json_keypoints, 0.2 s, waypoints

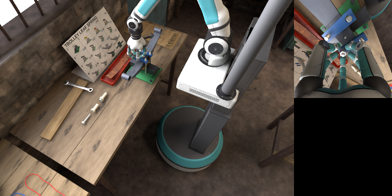R 484 36 1018, 0 -1 -100, 5 100 -1, 31, tips 0 -24 146, 22 -7 147, 14 19 147, -14 19 147, -22 -7 147. Base. Camera 34 795 1923, 24 -47 -85, -89 -45 0
{"arm": {"points": [483.9, 36.2, 1137.6, 482.5, 10.2, 1017.7, 485.0, 61.0, 1017.5], "thumb": [0.0, -24.0, 146.2], "index": [22.0, -6.7, 146.9], "middle": [13.8, 18.7, 146.7], "ring": [-13.7, 18.7, 146.8], "little": [-22.1, -7.3, 147.0]}, "base": [0.0, 0.0, 0.000]}

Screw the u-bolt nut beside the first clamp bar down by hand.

{"arm": {"points": [483.8, 36.3, 1137.7, 482.3, 10.9, 1017.8, 485.0, 60.3, 1017.6], "thumb": [0.0, -22.4, 146.7], "index": [19.0, -6.2, 147.0], "middle": [12.3, 17.1, 146.8], "ring": [-12.2, 17.1, 146.8], "little": [-19.5, -6.2, 147.0]}, "base": [0.1, -0.1, 0.000]}
